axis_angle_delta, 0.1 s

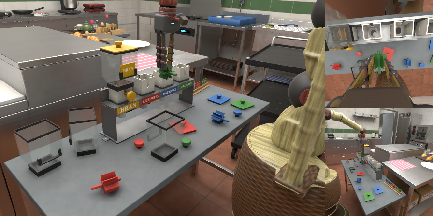R 528 125 300, -1 1 -100, 2 -100 -1, 30. Base. Camera -149 815 566, 64 -64 -43, -70 -72 3

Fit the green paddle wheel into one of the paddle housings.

position: 2.9 -5.3 -0.1; rotation: -0.79 -0.32 0.52 0.7; gripper: 2.5
base: 0.0 0.0 0.0
